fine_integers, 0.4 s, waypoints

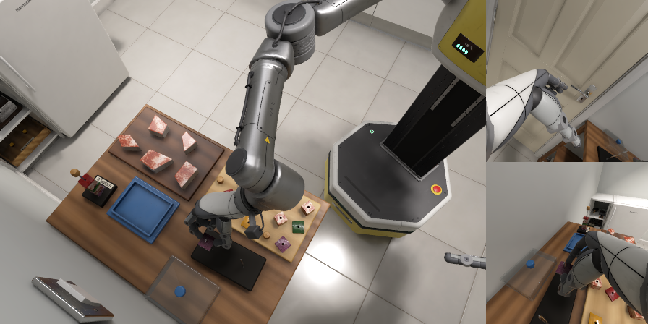R 866 -87 116, 45 24 -86, 47 -88 0, 14, tips 16 29 122, 18 71 124, 7 47 74, -11 44 65. L 582 282 240, 78 -51 -37, -55 -84 2, 104, tips 9 10 133, 25 -112 135, 7 -113 135, -11 -113 131. Camera 862 91 834, -22 -35 -91, -79 61 -5
86552,-8677,11566,-28265,-7035,-7803,1390,1613,2888,12200,1771,7104,12373,677,4692,7351,-1077,4442,6481,58215,28213,24038,22586,-6527,15263,10370,877,986,13311,2493,-11248,13484,652,-11251,13532,-1137,-11318,13131

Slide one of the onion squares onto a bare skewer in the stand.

86581,-8672,6730,-28278,-7008,-7826,0,1514,3194,12098,1866,6719,12183,675,4690,7359,-1079,4439,6490,58228,28214,24020,22581,-6534,15278,10370,877,986,13311,2493,-11249,13484,652,-11251,13532,-1137,-11318,13131
